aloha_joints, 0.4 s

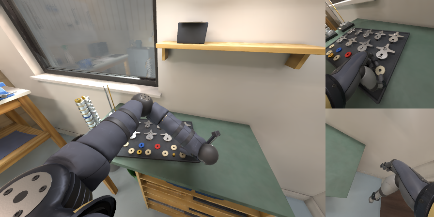R joints -13 121 20 110 100 -52 36, 515 -359 279, 0 0 -100, 100 0 0, 96, tips 15 -12 123, 21 106 124, 4 106 125, -13 107 122, -28 104 102. L joints 88 16 -114 106 -125 100 -3, 513 91 6, 36 -10 -93, -27 -96 0, 16, tips 17 -25 106, 17 -67 108, 6 -43 70, -10 -40 62, -22 -40 56. Torso joints 647. Base. Head 30 36. Camera 125 44 553, 70 41 -59, 51 -86 0
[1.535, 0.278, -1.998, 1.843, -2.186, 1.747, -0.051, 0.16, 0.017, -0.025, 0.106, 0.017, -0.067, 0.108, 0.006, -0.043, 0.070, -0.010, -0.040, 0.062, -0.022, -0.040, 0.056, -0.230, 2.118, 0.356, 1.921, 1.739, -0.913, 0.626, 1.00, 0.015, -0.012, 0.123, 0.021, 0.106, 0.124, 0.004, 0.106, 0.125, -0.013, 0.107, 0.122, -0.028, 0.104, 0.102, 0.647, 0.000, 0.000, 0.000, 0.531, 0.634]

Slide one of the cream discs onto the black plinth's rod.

[1.544, 0.280, -1.991, 1.850, -2.176, 1.754, -0.054, 0.01, 0.017, -0.030, 0.105, 0.018, -0.060, 0.105, 0.006, -0.044, 0.066, -0.010, -0.042, 0.058, -0.021, -0.041, 0.053, -0.230, 2.118, 0.357, 1.921, 1.739, -0.913, 0.626, 1.00, 0.015, -0.012, 0.123, 0.021, 0.106, 0.124, 0.004, 0.106, 0.125, -0.013, 0.107, 0.122, -0.028, 0.104, 0.102, 0.647, 0.000, 0.000, 0.001, 0.530, 0.633]
